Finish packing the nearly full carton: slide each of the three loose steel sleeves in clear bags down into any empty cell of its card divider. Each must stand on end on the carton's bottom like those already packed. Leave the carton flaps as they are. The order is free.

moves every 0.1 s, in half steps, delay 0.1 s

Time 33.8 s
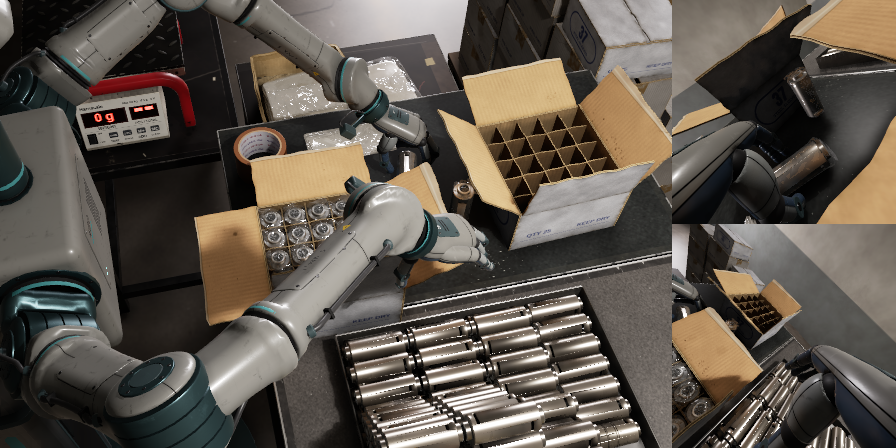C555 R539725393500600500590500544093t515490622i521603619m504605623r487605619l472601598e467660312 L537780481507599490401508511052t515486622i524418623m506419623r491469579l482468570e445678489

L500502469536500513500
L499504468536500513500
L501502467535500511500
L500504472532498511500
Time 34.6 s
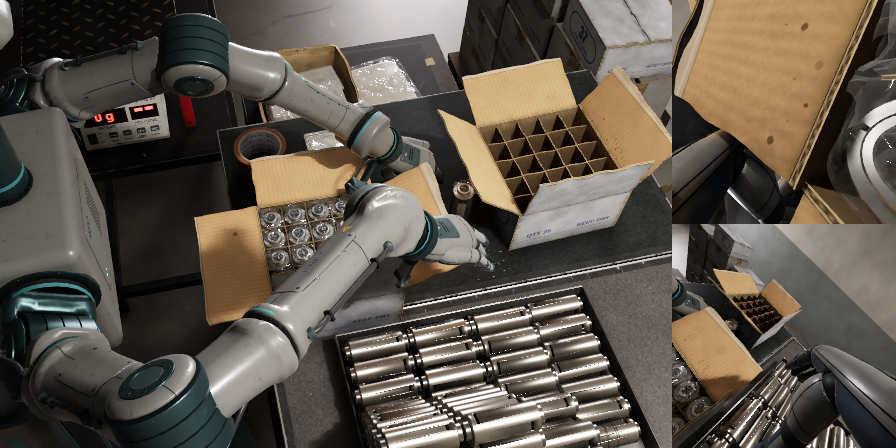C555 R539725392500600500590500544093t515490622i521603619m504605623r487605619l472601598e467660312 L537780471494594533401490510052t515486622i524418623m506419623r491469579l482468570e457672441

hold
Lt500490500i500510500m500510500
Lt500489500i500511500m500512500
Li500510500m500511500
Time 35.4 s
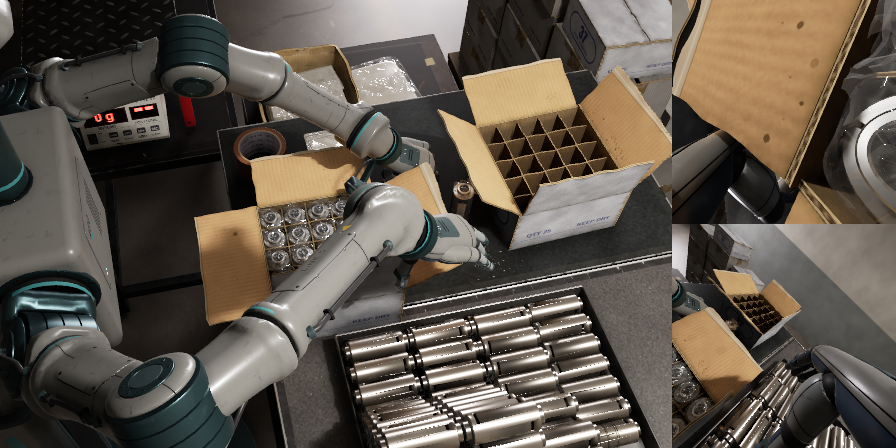C555 R539725393500600500590500544093t515490622i521603619m504605623r487605619l472601598e467660312 L536780471494594533401490510037t515482622i524431623m506430623r491469579l482468570e457672440

Li499510498r500501496
L499494503494500501500t502479494i499513497m499513496r500501496l501501496
L501486509479500504500t502480495r500501496l501501496e493482565
L502478515467500504500m500512497r500501496l501500496e489480591
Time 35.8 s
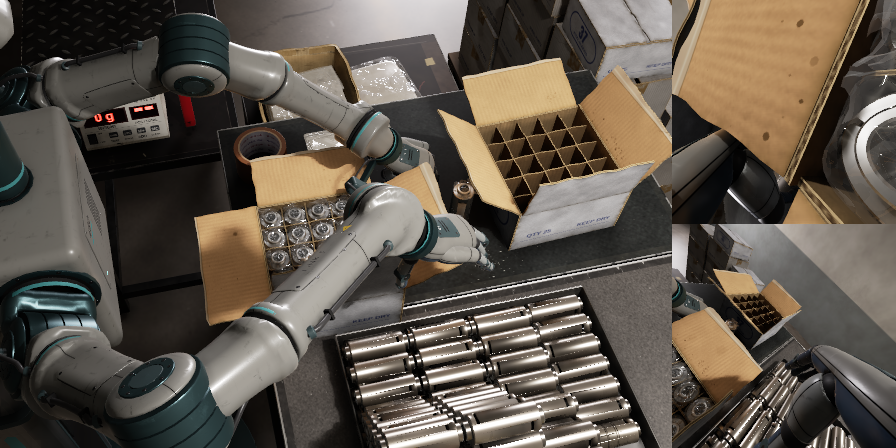C555 R539725393500600500590500544093t515490622i521603619m504605623r487605619l472601598e467660312 L536780471493594533401490510033t515479621i524432623m506431622r492470575l483469566e457672442

L501474521462500502500r500501496l501500496e487488583
L501476521462500502500t501479494r500501496l501500497e489498570
L502478520462500502500r500501496l500500497e491508559
L502480520463500504500r500501496l500500498e495516550
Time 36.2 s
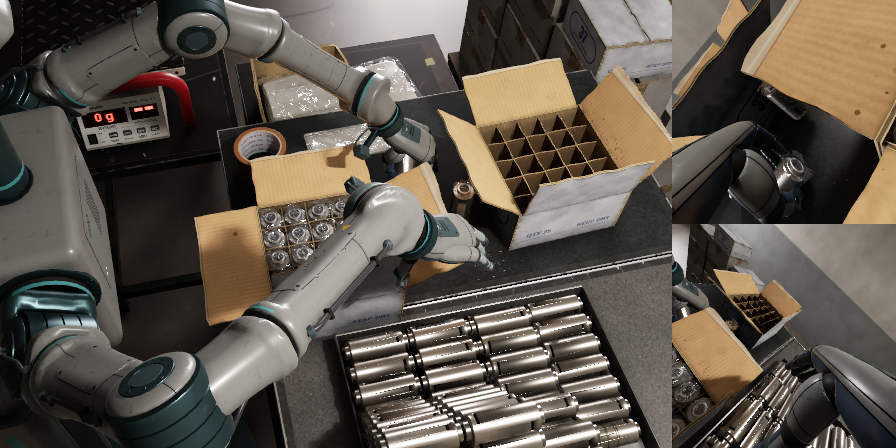C555 R538725393500600500590500545093t515490622i521603619m504605623r487605619l472601598e467660312 L536776474491599506401490513032t515480622i524433623m506432622r492471570l484470560e455669459

L502482522463500504500
L503484524462498502500r500500496l500499498
L503486524463494501500
L503488524464492503500
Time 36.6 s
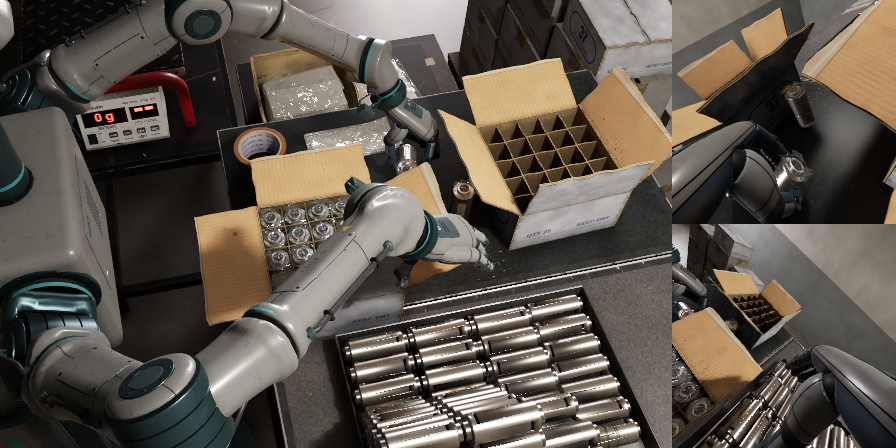C555 R539725393500600500590500544093t515490622i521603619m504605623r487605619l472601598e467660312 L537771478488597478401491515032t515480622i524433623m506432622r492472566l483469558e454674470

L504490526464490503500
L504490526465486500500r500499498
L503492524467486499500
L501492525467486499500
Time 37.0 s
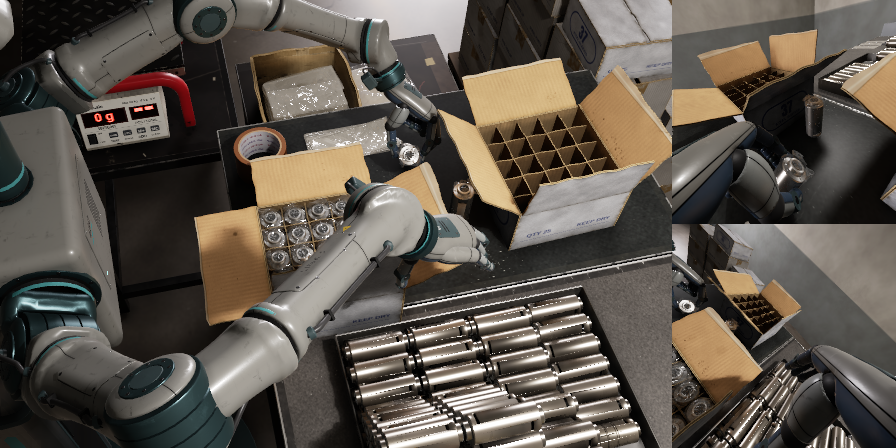C555 R539725393500600500590500544093t515490622i521603619m504605623r487605619l472601598e467660312 L538769482490587452401493509032t515480622i524433623m506432623r492472565l483469556e453681479

L499492526466484497500
L498492524466482497500
L496494524467482496500
L495494522466482495500e481526535
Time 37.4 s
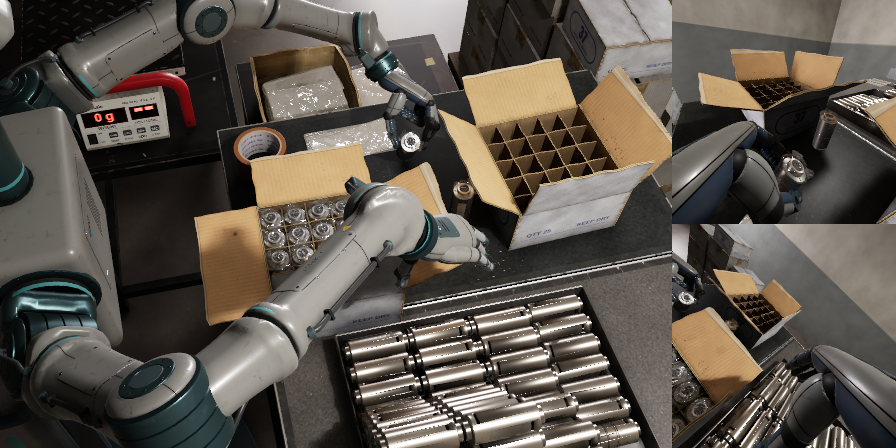C555 R539725393500600500590500545093t515490622i521603619m504605623r487605619l472601598e467660312 L538766487497572431400495499032t514480622i524433623m506432623r492471564l483469556e451688486

L495496522468482494500e478526537
L492498521470482493500
L490496522469480491500
L488498519469480491500t504479494
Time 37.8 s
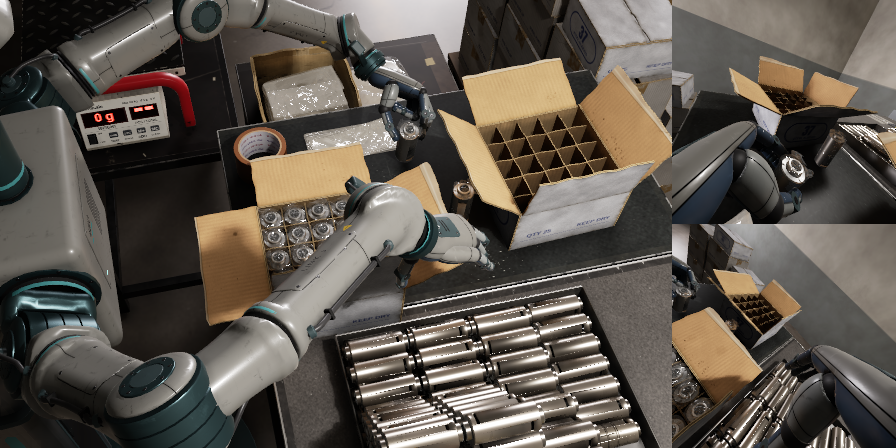C555 R539725393500600500590500544093t515490622i521603619m504605623r487605619l472601598e467660312 L538765491509556417401497488032t514479622i524433623m506432623r492471564l483469556e447694493

L488498519470480490500
L489500513479486492500
L494500506490492495500
hold
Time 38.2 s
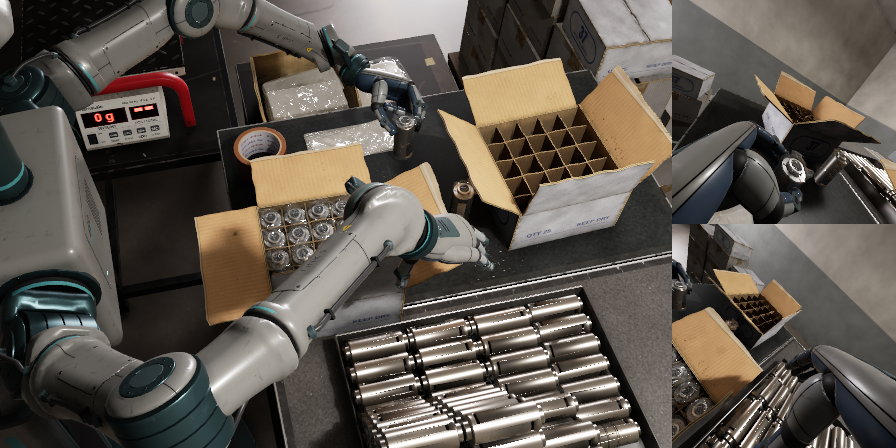C555 R539725393500600500590500545093t515490622i521603619m504605623r487605619l472601598e467660312 L536764495526534409404500473032t514480622i524433623m506432623r492471564l483469556e442697499

hold
L500498500
L498492497
L497482488
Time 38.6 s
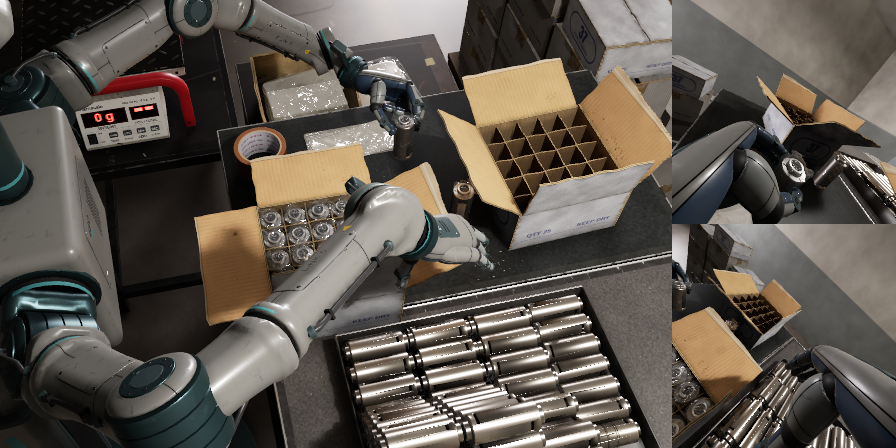C555 R539725393500600500590500544093t515490622i521603619m504605623r487605619l472601598e467660312 L536764495527532409404500471032t514480622i524433623m506432623r492471564l483469556e442697499

L494468478498502501500
L489454467
L486442457498500501500
L481432449497500502500e465426505
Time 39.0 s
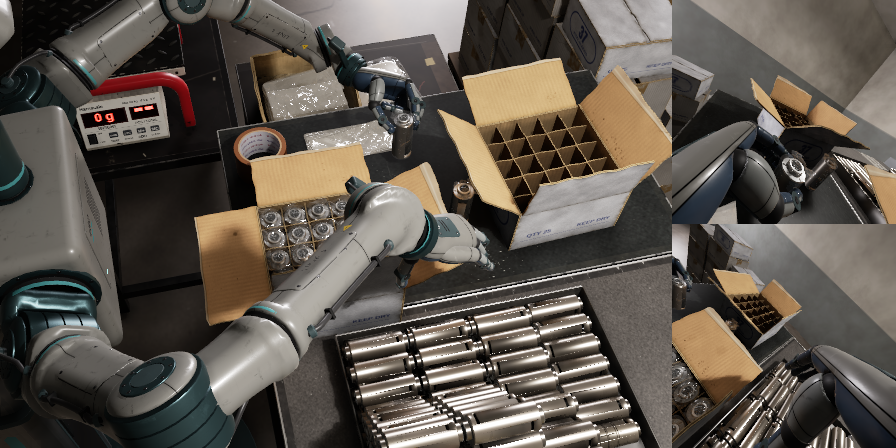C555 R539725393500600500590501545093t515490622i521603619m504605623r487605619l472601598e467660312 L534758490526532409404500472032t514480622i524433623m506432623r492471564l483469556e440689500

L476426442497500502500e460426503
L474428434495502503500e460430496
L469434430495502503500
L465444427494502501500
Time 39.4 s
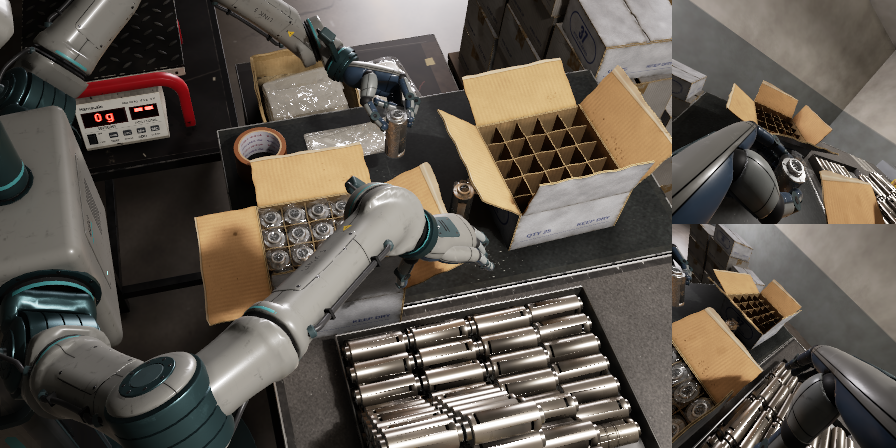C555 R539725393500600500590501545093t515490622i521603619m504605623r487605619l472601598e467660312 L530743478526530408404497472032t514480622i524433623m506432623r492471564l483469556e432673500

L463452424492502502500
L458464420491502505500t505479494
L455476415491502505500e466476502
L455488410490500503500e470490509
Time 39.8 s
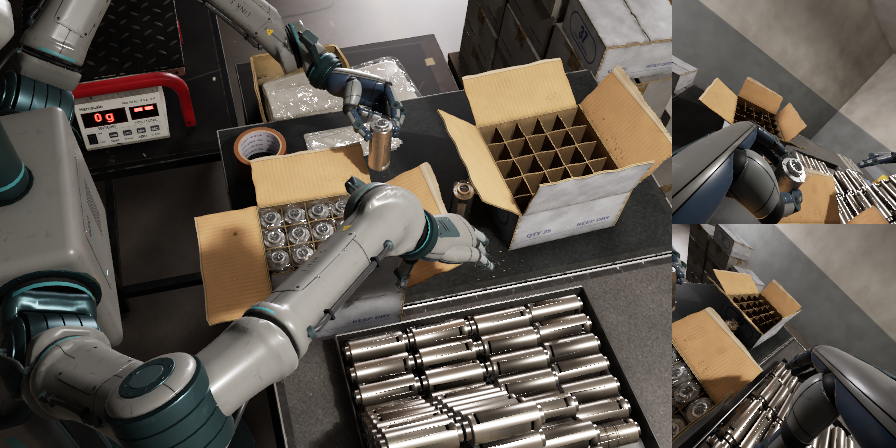C555 R539725393500600500590501545093t515490622i521603619m504605623r487605619l472601598e467660312 L521732461525526407404493472032t515480622i524433623m506432623r492471564l483469556e423662498

L454498413490500503500
L454504413489502505500
L456510412489502505500
L455512410490502503500
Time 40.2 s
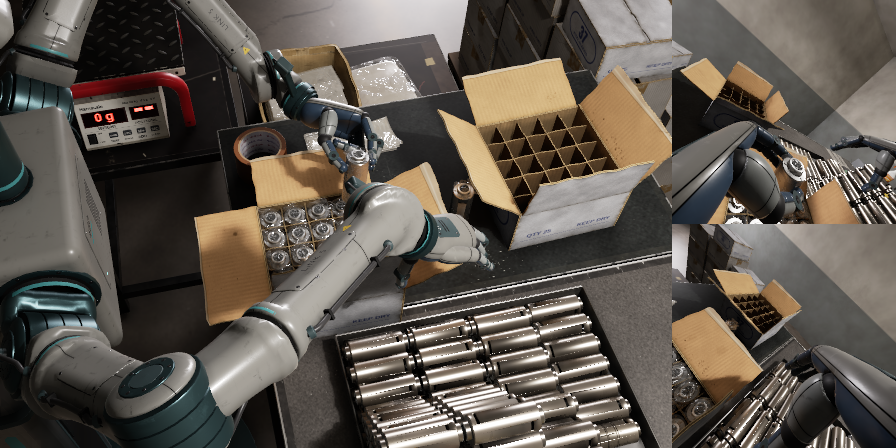C555 R539725393500600500590500545093t515490622i521603619m504605623r487605619l472601598e467660312 L511731442525520405404488473032t516480622i524433623m506432623r492471564l483469556e418661500

L458514415492502502500t502478494i498512498
L461516421491500505500
L467516434493500504500
L475514447494502501500
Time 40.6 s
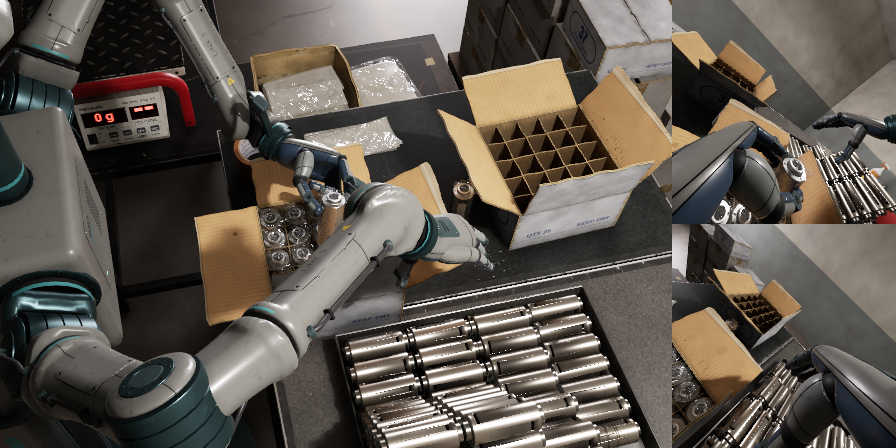C555 R539725393500600500590500544093t515490622i521603619m504605623r487605619l472601598e467660312 L502734423524514404405483474032t515480622i524433623m506432623r492471564l483469556e423662498

L481512460t503480495i498511497
L484508470497500502500
L489504481t503481495m500510496
L494502490t503480495
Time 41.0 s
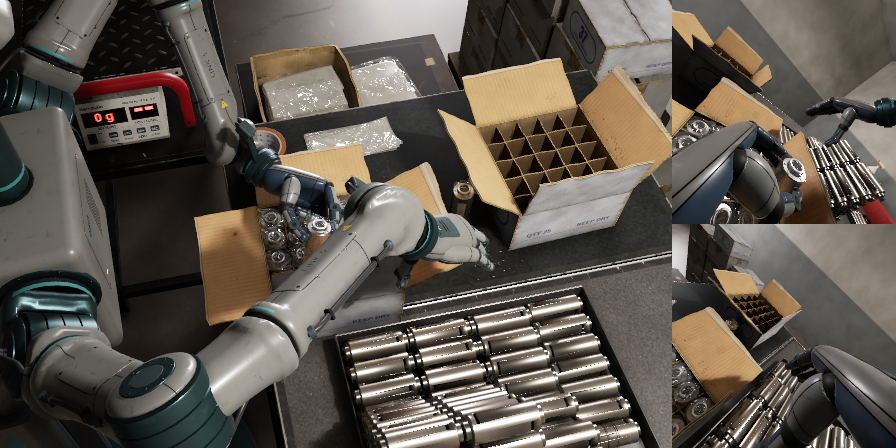C555 R539725393500600500590501544093t515490622i521603619m504605623r487605619l472601598e467660312 L497737414523511403405481475032t515480622i523433623m506432623r492471564l483469556e428663495

Lt503478494m500511496
hold
hold
L499502479497498499500
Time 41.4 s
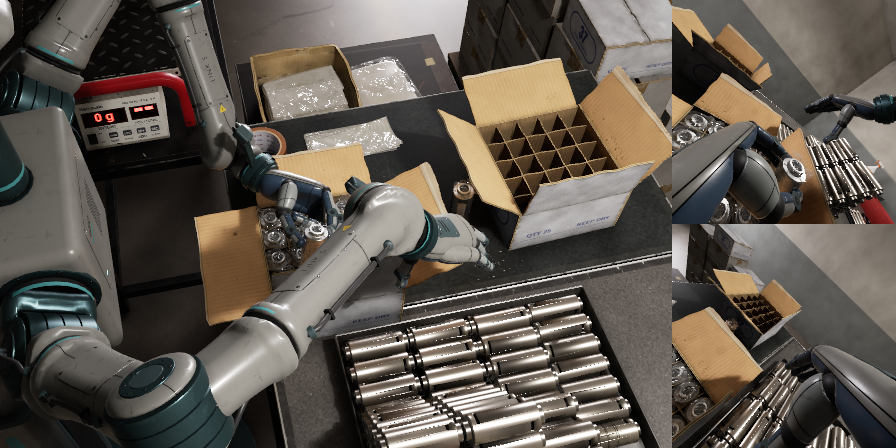C555 R539725393500600500590500544093t515490622i521603619m504605623r487605619l472601598e467660312 L496737413523511403405481475032t515480622i523433623m506433622r492471564l483469556e429663495

L498506462493498497500
L500516465
L501524483
L500522496
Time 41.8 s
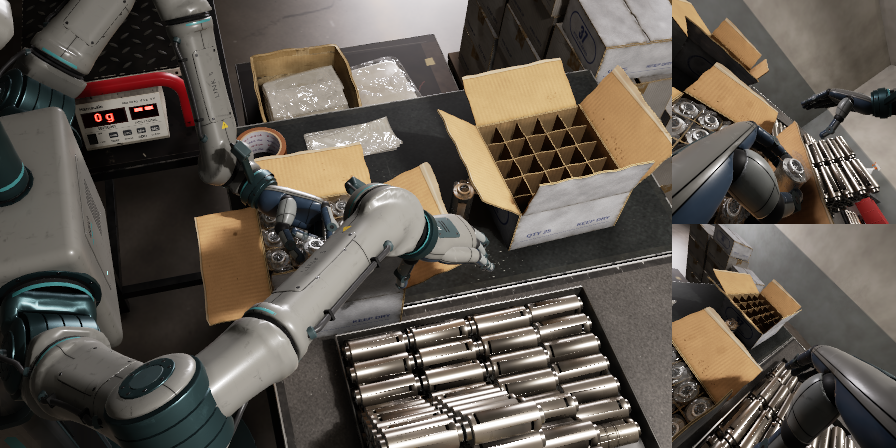C555 R539725393500600500590500544093t515490622i521603619m504605623r487605619l472601598e467660312 L496740407524508403405481475032t515480622i523433623m506433622r492471564l483469556e435666492

L498514501
L499510505
L498506508
L500504507
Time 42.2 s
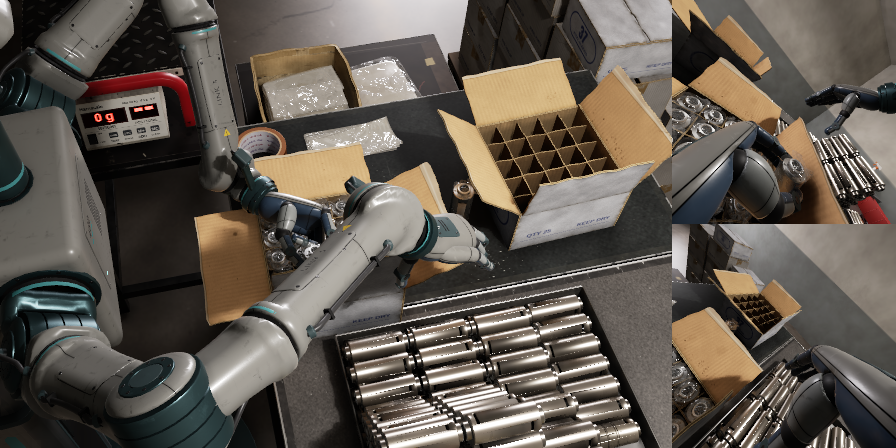C555 R539725393500600500590500545093t515490622i521603619m504605623r487605619l472601598e467660312 L496743407524508403405482475032t515480622i523433623m507433622r492471564l483469556e438670492

L502504503
L502504496510500497500
L501502490517500494500
L500500493514500496500
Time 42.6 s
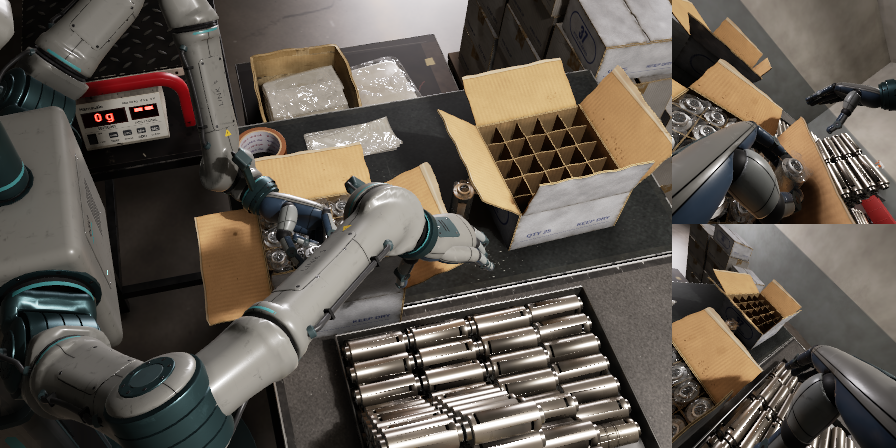C555 R539725393500600500590500544093t515490622i521603619m504605623r487605619l472601598e467660312 L496744407524512404405484474032t516480622i523433623m506433622r492471564l483469556e438669492

hold
hold
hold
hold
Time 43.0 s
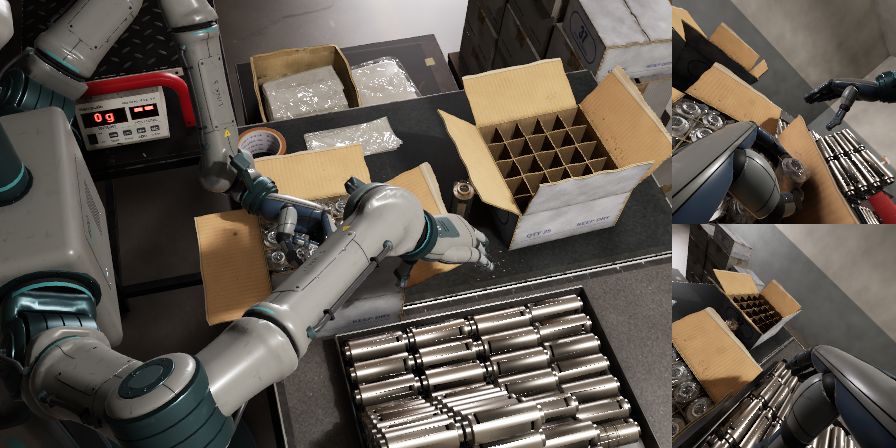C555 R539725393500600500590500544093t515490622i521603619m504605623r487605619l472601598e467660312 L496744406524516404405486473032t516480622i523433623m506433622r492471564l483469556e438667490

L496500486516500495500t500480495i500510498m499509496
L493502476530500491500t500484496i500508498m499508497
L492508479524500490500t499486497i500507499m500507498
L492514486515500491500t500488497i499506499m500506498
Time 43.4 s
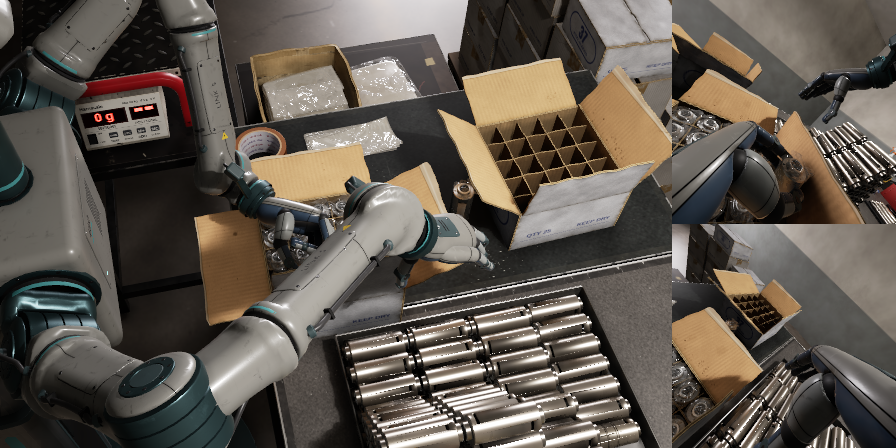C555 R539725393500600500590500544093t515490622i521603619m504605623r487605619l472601598e467660312 L495745403525527407404494472033t515480622i524433623m506433622r492471564l483469556e439664485

L496518493517500497500t501489498
L501520497524500504500i499505499m500506498
L501518497529500508500t502490498m500505498
L500514496530500510500t501490498i500504499
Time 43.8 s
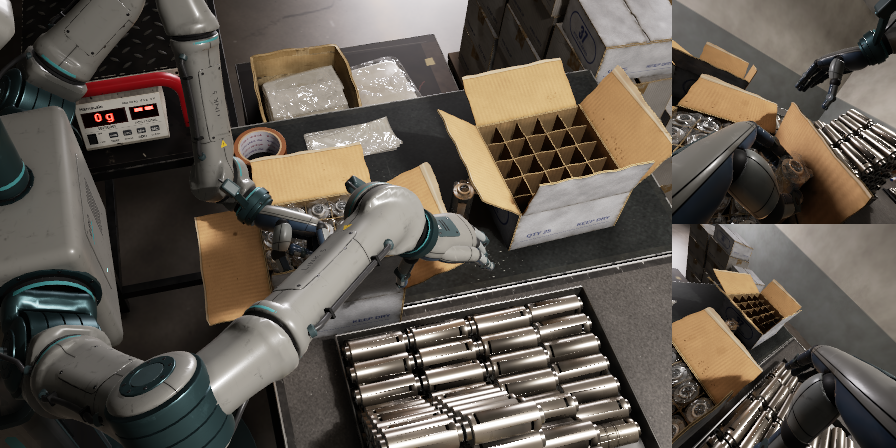C555 R539725393500600500590501545093t515490622i521603619m504605623r487605619l472601598e467660312 L495750402525541412404499472033t514481622i523433623m506432623r492471564l483469556e442661478

L500512496531498509500
L501512497530498507500t501491498
L501508497529500508500
L501504497529500508500
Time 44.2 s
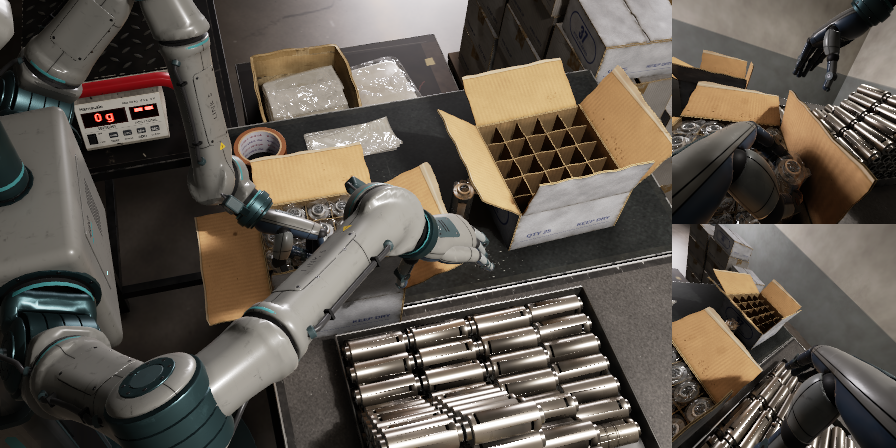C555 R539725393500600500590501544093t515490622i521603619m504605623r487605619l472601598e467660312 L495754402522561424404499471033t514481622i524433623m506432622r492471564l483469556e440652465

L501502497518500506500
hold
hold
L499498503
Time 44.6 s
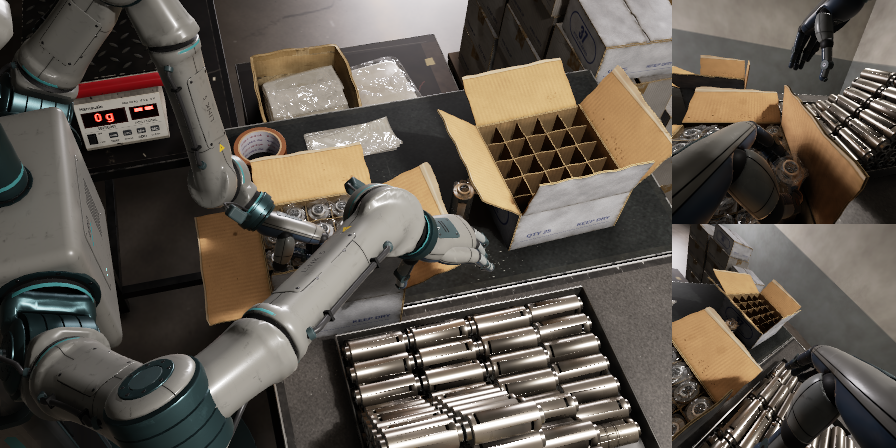C555 R539725393500600500590500544093t515490622i521603619m504605623r487605619l472601598e467660312 L495755401520569431404499471033t514481622i524433623m506432622r492471564l483469556e437647457

Lt502493499i500502500m500503499
L499496498t501498500i500501500m500501500
L500494500t500501500i500499500m500499500r500500501
Lt500503500i500497500m500497500r500500501
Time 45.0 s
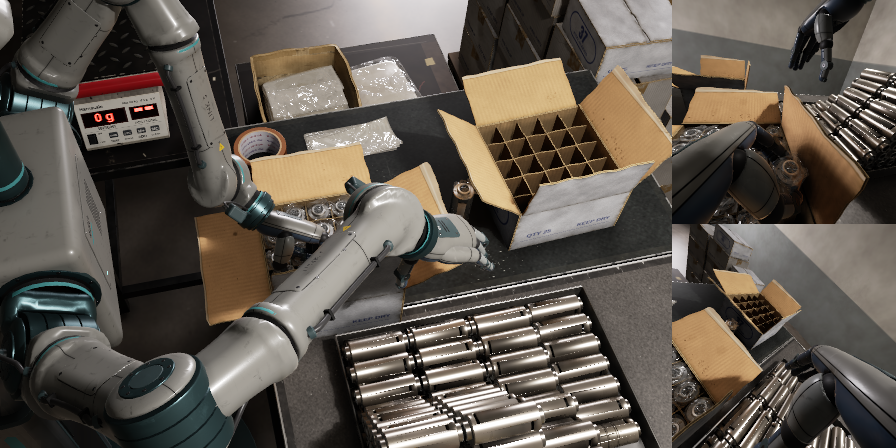C555 R539725393500600500590500544093t515490622i521603619m504605623r487605619l472601598e467660312 L495755401520569431404499471034t514481622i524433623m506432623r492471564l483469556e436647457

L500498500t500505500i500495500m500495500r500500499
Li500489500m500489500r500500504l499499504
Lt501502500i500490500r500501506l500500505
Lr499499510l500500507
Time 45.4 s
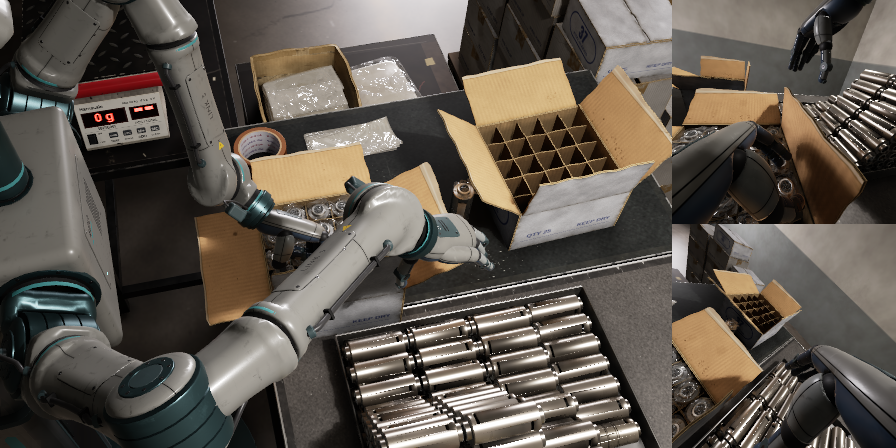C555 R539725393500600500590500544093t515490622i521603619m504605623r487605619l472601598e467660312 L495754401520569431404499471047t514486622i524425623m506424623r492471566l482468558e436646457

L501498506t501505500i500491500m500492500r499498508l500500510
L506490522500498500500t500507500i500491500m500491500r499497507l500499509
L514482543497496499500m500493500
L522474564496494500500t500503500
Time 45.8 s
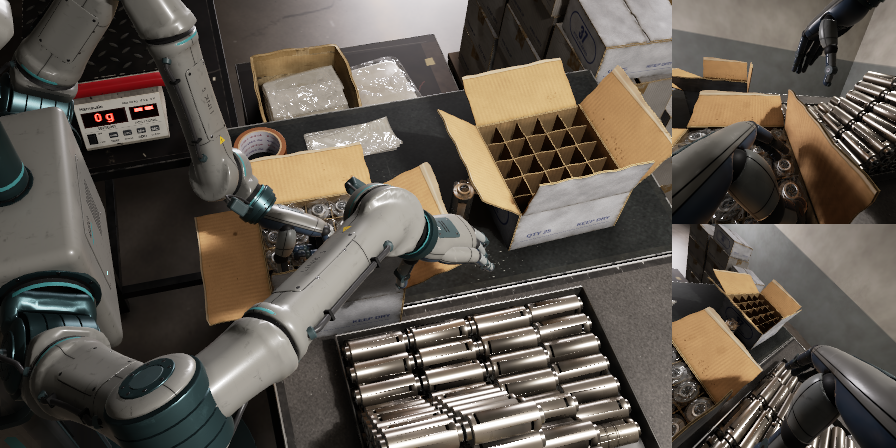C555 R539725393500600500590500544093t515490622i521603619m504605623r487605619l472601598e467660312 L496753404521569431404499470062t515491622i524414623m506414623r491469577l482468568e435646459

L529470583495490499500l500500502
L533472592495490499500e461504575
L535476596494490501500
L538480597494488501500
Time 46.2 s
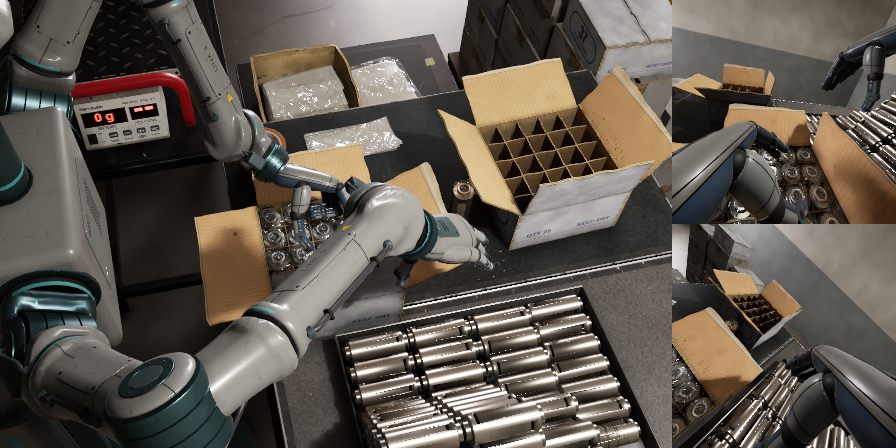C555 R539725393500600500590500545093t515490622i521603619m504605623r487605619l472601598e467660312 L503747422525566429407498464065t515493622i524412623m506412623r491468579l482468570e428646474

L539486598493488500500
L541490599493488500500
L542496596493488500500
L546504591493488500500
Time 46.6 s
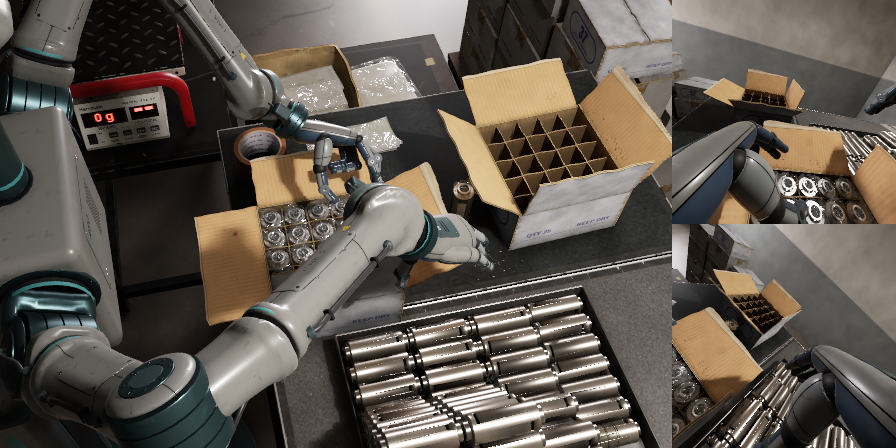C555 R538725393500600500590500545093t515490622i521603619m504605623r487605619l472601598e467660312 L512743444532562428410495456065t515493622i524412623m506412623r491468579l482468570e420653492

L553512587493488500500
L559522581493486500500
L561532570493486500500
L564538552493486500500
